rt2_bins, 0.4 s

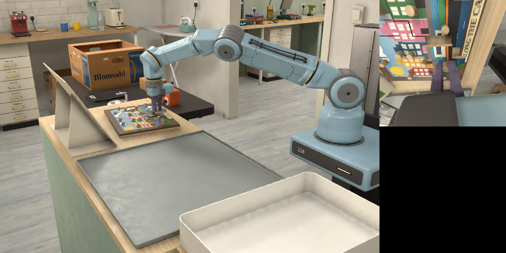R 506 -525 927, -1 0 -100, -100 -7 1, 10. Base. Camera 1133 840 1417, -46 -81 -36, -86 50 -2

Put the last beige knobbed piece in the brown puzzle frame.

0 128 125 116 128 127 122 255 128 128 128
